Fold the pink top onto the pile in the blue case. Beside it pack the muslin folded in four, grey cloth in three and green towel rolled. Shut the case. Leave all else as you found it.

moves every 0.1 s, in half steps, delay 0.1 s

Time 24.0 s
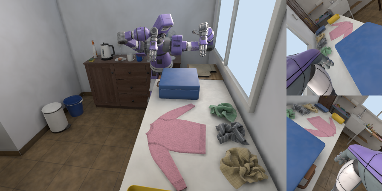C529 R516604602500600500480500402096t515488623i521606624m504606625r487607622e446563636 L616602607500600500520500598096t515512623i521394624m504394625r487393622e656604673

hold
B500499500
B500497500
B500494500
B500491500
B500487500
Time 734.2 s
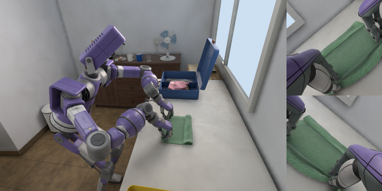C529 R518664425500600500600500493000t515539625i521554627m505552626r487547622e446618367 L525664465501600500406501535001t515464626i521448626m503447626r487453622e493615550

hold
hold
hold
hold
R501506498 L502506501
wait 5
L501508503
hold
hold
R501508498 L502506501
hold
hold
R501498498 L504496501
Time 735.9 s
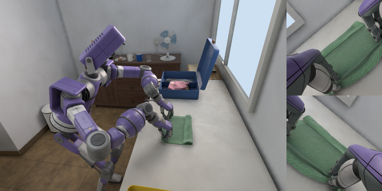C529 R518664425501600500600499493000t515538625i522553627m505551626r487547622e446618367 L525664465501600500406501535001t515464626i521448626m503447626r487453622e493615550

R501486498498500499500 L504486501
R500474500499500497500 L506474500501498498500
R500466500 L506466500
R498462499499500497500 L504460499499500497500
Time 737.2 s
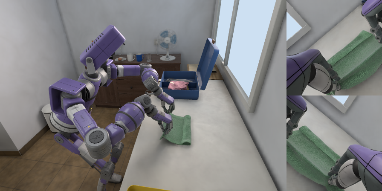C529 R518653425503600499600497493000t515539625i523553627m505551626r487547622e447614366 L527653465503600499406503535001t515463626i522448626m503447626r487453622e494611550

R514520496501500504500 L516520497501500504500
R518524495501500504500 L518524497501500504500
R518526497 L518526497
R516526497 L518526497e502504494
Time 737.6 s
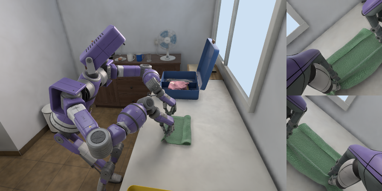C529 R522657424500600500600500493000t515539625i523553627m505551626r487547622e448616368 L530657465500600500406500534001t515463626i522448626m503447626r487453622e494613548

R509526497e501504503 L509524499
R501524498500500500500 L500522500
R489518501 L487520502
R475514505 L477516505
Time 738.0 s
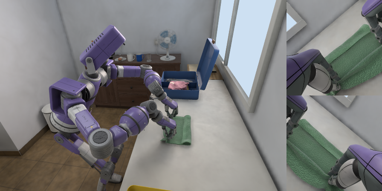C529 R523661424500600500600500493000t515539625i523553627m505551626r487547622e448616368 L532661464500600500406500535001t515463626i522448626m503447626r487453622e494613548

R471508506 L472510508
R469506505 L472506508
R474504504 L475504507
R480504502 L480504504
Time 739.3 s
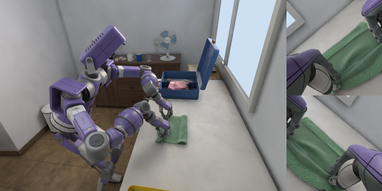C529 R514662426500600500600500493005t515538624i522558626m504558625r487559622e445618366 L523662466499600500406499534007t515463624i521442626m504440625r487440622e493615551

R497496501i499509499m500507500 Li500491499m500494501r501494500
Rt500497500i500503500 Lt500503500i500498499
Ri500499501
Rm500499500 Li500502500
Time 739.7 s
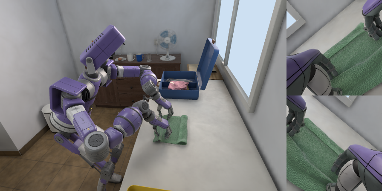C529 R513661426500600500600500493029t515525624i521569625m504569625r487568622e444618366 L522661467499600500406499534029t515475624i521430625m504431626r488433622e493614551

R499496502i500499500 L500496500
R497490501 L496490499
R491486503502500501500 L491486501499500497500
R482488505 L480488502
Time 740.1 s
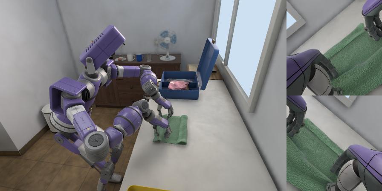C529 R513660426500600500600500493027t515525624i521568625m504568625r487568622e444617365 L522660466499600500406499534028t515474624i521432625m504431626r488432622e493614551

R477492505 L475494505
R477498505 L477498505
R482502503 L484500503
R491502501
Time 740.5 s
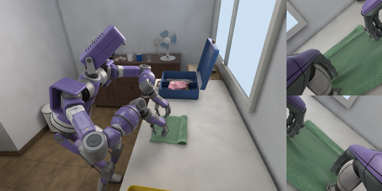C529 R509659427500600501600500493027t515525624i521568625m504568625r487568622e443617365 L518659467500600500406500534027t515474624i521432625m504431626r488432622e492614552

hold
hold
R491510503 L493512502502502501500e500500500
R482520505498500499500 L486522504e498502506
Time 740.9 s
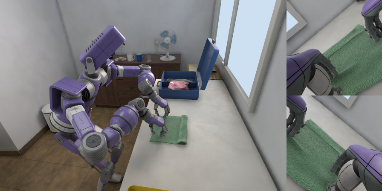C529 R507659427500600501600500493027t515525624i521568625m504568625r487568622e443617364 L516660468500600500406500535027t515474624i521432625m504431626r488432622e492614552

R482526503 L484524503
R491520501e496502499 L489520503
R496516501 L496516501
R500510500 L500510500
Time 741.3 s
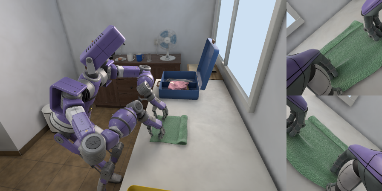C529 R505664428500600500600500493027t515525624i521568625m504568625r487568622e442619364 L514664468500600501406500535027t515474624i521432625m504431626r488432622e492616553

hold
R500502500
Lm500501499
Lt500500501
hold
R500504500 L500504500t500498500i500501500r500504500
Rm500501500 L500506500t501493498i500504499m500502500r500507500
R500506500
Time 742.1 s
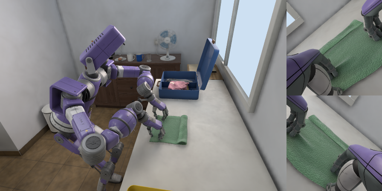C529 R505664428500600500600500493027t515526624i521567625m504567625r487568622e441619364 L514664468500600500406500535026t515474625i521433625m504433625r488433622e492616553

Ri500501500 L500506500t500497499i500502500
Rm499501501 L500506500t500501501i500500501
R500506500t499501500i500501501 L500508500t499503501i500499501
hold
Rm500501501 Lr500501500
Lm500500501
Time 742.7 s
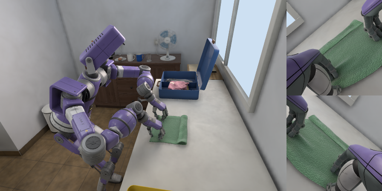C529 R505664428500600500600500493026t515526624i521567626m504568625r487568622e441619364 L514665468500600500406500535019t515470624i521436625m504435625r488440622e492616553

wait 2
Rt500505500i500494500m500495500r500494500 Lt501494499i500503500m500502500
Lt502482494i500510497m500506498
Rt501505500i500493500m500494500r500494500 Lt503470488i499517494m500509497r500501500
R498508499t500504500i500493500m500495500r500494500 L499506502t503473488i499516494m500509497r500502500
Rt500504500i500493499m500495500r500494500 Lm500507498
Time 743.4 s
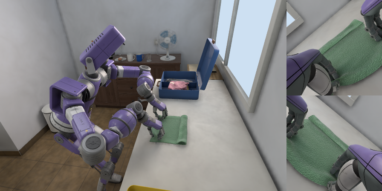C529 R505664428501600500600499493016t515531624i521561626m504562625r487562622e441619364 L514665468500600500406500535000t516457620i520442623m504441623r488440622e492616553

Rt500504500i500492499m500495500r500494500 L499506502t503478489i500516494m501507498r499502500
Rt500505500i500493500m500495500r500494500 L502508501t503478488i500517493m501508497r499503500
Rt500505500i500495500m500495500r500494500 Lt503477488i499518493r500503500
Rt500506500i500493499m500495500r500494499 L500508500m500508497
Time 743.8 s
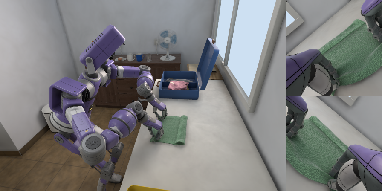C529 R505664428501600500600499493005t515535625i521553626m504556625r487554622e441619364 L514665468500600500406500535000t517457621i521442624m505442623r487444622e492616553

Rt500507500m500494500r501494499 Lm500509497
Rt500503499i500497499m500494500 Lt503476487r500501500
R500508500t500507498i500495498m500498499 Li501519493
Rt502521493i499488495m501494496 Lt504475487r500501500
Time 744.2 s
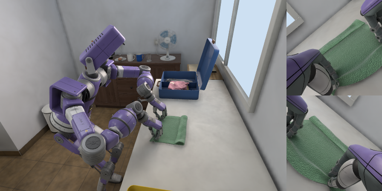C529 R505664428500600500600499493002t515534626i521552626m503551627r488547621e441619364 L514665468500600500406500535000t516457621i519443624m504443624r488446621e492616553

R498506499t503534486i498481492m501491495 Li500519492m501509497r500501500
Rt505543478i497476488m501488493 Lt502473486r500502500
R501508498m501489494 Lt503473486i499519492m500509496
hold
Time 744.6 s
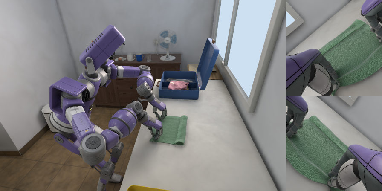C529 R505664428500600500600500493000t515536625i521552626m502550625r488547621e441619364 L514665468500600500406500535000t516457621i518443624m505445624r488447622e492616553

Rt505541479
L501508504i504520492r500501500
Lt504472486
Rt505541479
Lt504472485m501509496
Lr500501500
Lt504472485
Li503521491
hold
L501510503
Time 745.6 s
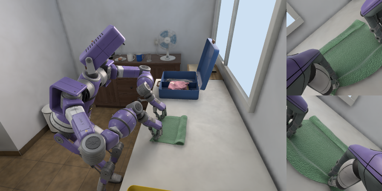C529 R505664428500600500600500493000t515537625i521552626m502550625r488547621e441619364 L514665468500600500406500535000t517457622i518443625m503445624r488449622e492616553

Lt501471485m501508497
hold
Lt500471484r500501500
Lt500470484i496521491m501505498
hold
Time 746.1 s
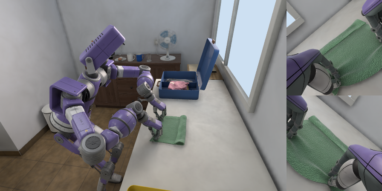C529 R505664428500600500600500493000t515537625i521552626m502550625r488547621e441619364 L514665468500600500406500535000t520457623i524444625m504450623r488450622e491616553

Li497522490
L501510503i499523490m500506497r500501500
L501508503
R503498499 L502500501t501470483
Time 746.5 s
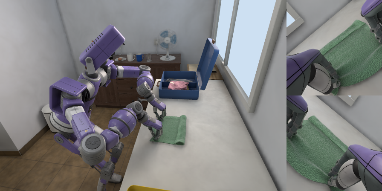C529 R505664428500600500600500493000t515537625i521552626m502550625r488547621e441619364 L514665468500600500406500535000t519457623i521444626m504451623r488451622e492616553

R503488497 L504490501501500498500t501469483r500501500
R505476497499500497500 L504478501
R507464498 L504466501501498498500m501506497
R507460498499500496500 L504460499501498498500
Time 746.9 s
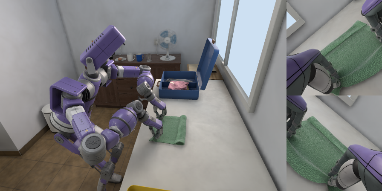C529 R506661427501600499600499493000t515537625i521552626m502550625r488547621e442617364 L515662468501600500406501535000t519457623i521444626m504451623r488452622e492615553

R507464498 L507462498i498523489
R505470497 L504468499499500497500
R504478499 L504476501
R503488499 L502488501
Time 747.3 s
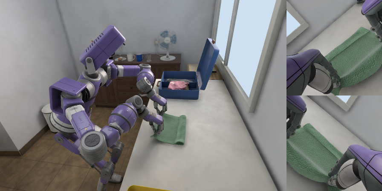C529 R507654427502600499600498493000t515537625i521552626m502550625r488547621e443615364 L516654468503600499406503534000t519457623i521444626m504451623r488452622e493612553

hold
L500500500
hold
R500498500501500498500 L500498500
R503482499 L503482499501500498500
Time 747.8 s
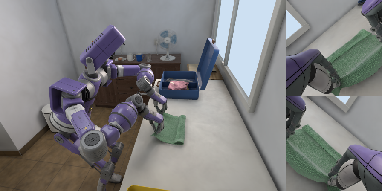C529 R507653427503600499600497493000t515537625i521552626m502550625r488547621e443614364 L516653468503600499406503534000t519457623i521444626m504451623r488452622e493612553

R504464499499500497500 L506464500e505476497
R507448498499500496500 L509446499499500496500e506466500
R507438498499500496500 L509438499499500496500
R507432498499500496500e510462501 L507432498499500496500
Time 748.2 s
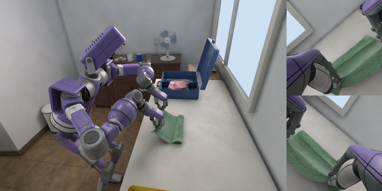C529 R508645427505600499600495492000t515537625i521552626m502550625r488547621e444612364 L517645468505600499406505535000t519457623i521444626m504451623r488452622e494607552

R507430498497500495500 L507430498499500496500
R504430499497500495500 L504430499499500496500
R502434501499498496500 L502434501499500496500
R501430498 L502430501
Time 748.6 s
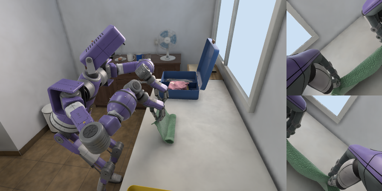C529 R510628427509600498599491493000t515537625i521552626m502550625r488547621e446603364 L519629467509600498407509535000t519457623i521444626m504451623r488452622e495599551

R501432498 L500430500
R500432500 L500430500e502460494
R499430502e510458507 L500430500501500498500e500458492
R498432499499500497500 L500432500e501462490
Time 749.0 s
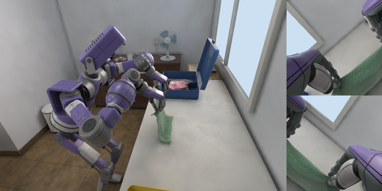C529 R510614427509600498599490493000t515537625i521552626m502550625r488547621e449595366 L519614467510600498407510535000t519457623i521444626m504451623r488452622e495591549

R498434499 L500434500
R500444500 L500442500
R500458500 L500460500499500497500
R500476500 L500478500
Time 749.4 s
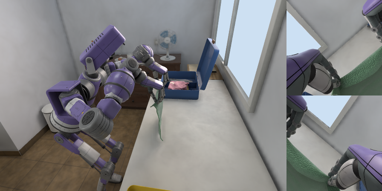C529 R509602426511599498599489493000t515537625i521552626m502550625r488547621e450589367 L518602467510599498407510535000t519457623i521444626m504451623r488452622e495585547

hold
hold
hold
hold
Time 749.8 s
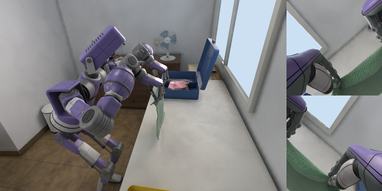C529 R509601426511599498599489493000t515537625i521552626m502550625r488547621e450589368 L519601467511599498407511535000t519457623i521444626m504451623r488452622e495585547

hold
hold
hold
hold
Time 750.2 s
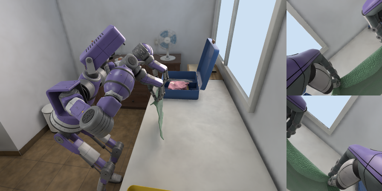C529 R509601426511599498599489493000t515537625i521552626m502550625r488547621e450589368 L519601467511599498407511535000t519457623i521444626m504451623r488452622e495585547

hold
hold
hold
hold
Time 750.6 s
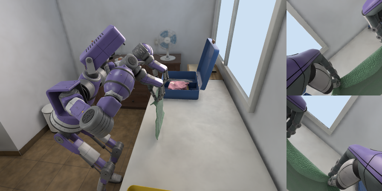C529 R509601426511599498599489493000t515537625i521552626m502550625r488547621e450589368 L519601467511599498407511535000t519457623i521444626m504451623r488452622e495585547

hold
hold
hold
hold
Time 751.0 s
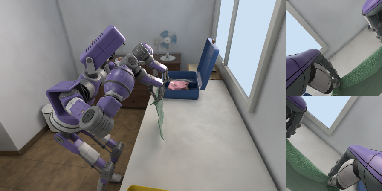C529 R509601426511599498599489493000t515537625i521552626m502550625r488547621e450589368 L519601467511599498407511535000t519457623i521444626m504451623r488452622e495585547

hold
hold
hold
hold
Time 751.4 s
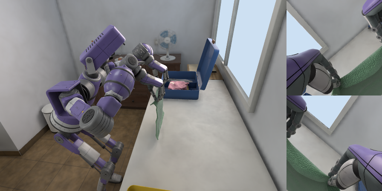C529 R509601426511599498599489493000t515537625i521552626m502550625r488547621e450589368 L519601467511599498407511535000t519457623i521444626m504451623r488452622e495585547

hold
hold
hold
hold
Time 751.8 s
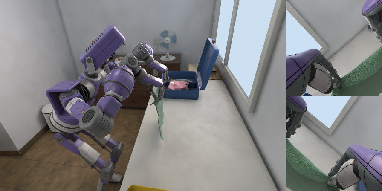C529 R509601426511599498599489493000t515537625i521552626m502550625r488547621e450589368 L519601467511599498407511535000t519457623i521444626m504451623r488452622e495585547

hold
hold
hold
hold
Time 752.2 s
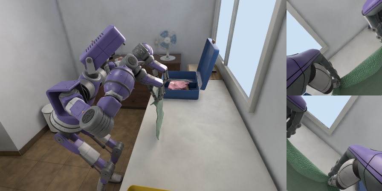C529 R509601426511599498599489493000t515537625i521552626m502550625r488547621e450589368 L519601467511599498407511535000t519457623i521444626m504451623r488452622e495585547

hold
hold
hold
hold
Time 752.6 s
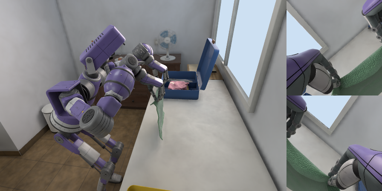C529 R509601426511599498599489493000t515537625i521552626m502550625r488547621e450589368 L519601467511599498407511535000t519457623i521444626m504451623r488452622e495585547

hold
hold
hold
hold
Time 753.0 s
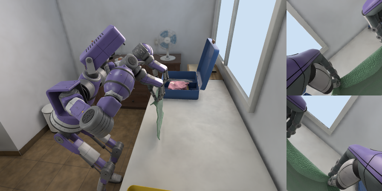C529 R509601426511599498599489493000t515537625i521552626m502550625r488547621e450589368 L519601467511599498407511535000t519457623i521444626m504451623r488452622e495585547

hold
hold
hold
hold
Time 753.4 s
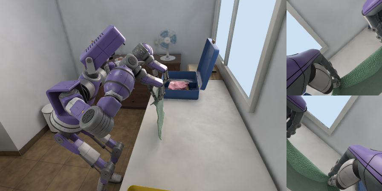C529 R509601426511599498599489493000t515537625i521552626m502550625r488547621e450589368 L519601467511599498407511535000t519457623i521444626m504451623r488452622e495585547

hold
hold
hold
hold
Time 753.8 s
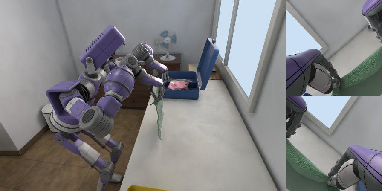C529 R509601426511599498599489493000t515537625i521552626m502550625r488547621e450589368 L519601467511599498407511535000t519457623i521444626m504451623r488452622e495585547

hold
R491512501 L491512503
R484526503 L484524505499500502500
R491538501500502500500 L491538503
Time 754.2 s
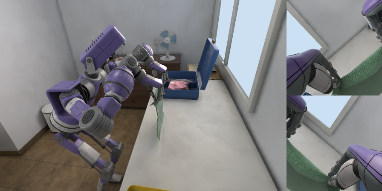C529 R508604427511599498599489493000t515537625i521552626m502550625r488547621e450590367 L517604468511599498407511535000t519457623i521444626m504451623r488452622e495586548

R508544496 L507544498
R530542492 L529542494e501520504
R545532489 L545532491e502516501
R550528488 L551528491502500501500e504514495
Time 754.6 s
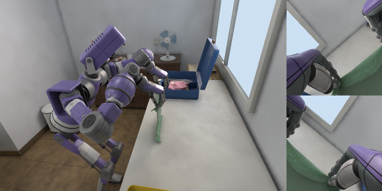C529 R513612426510599498599489492000t515537625i521552626m502550625r488547621e450595367 L522612467510599498407510535000t519457623i521444626m504451623r488452622e495590549

R550530488 L549530490
R547532490501500503500 L547534490501500503500
R547536490501500504500e508512507 L547538490501500504500
R545536489501500504500 L545538491
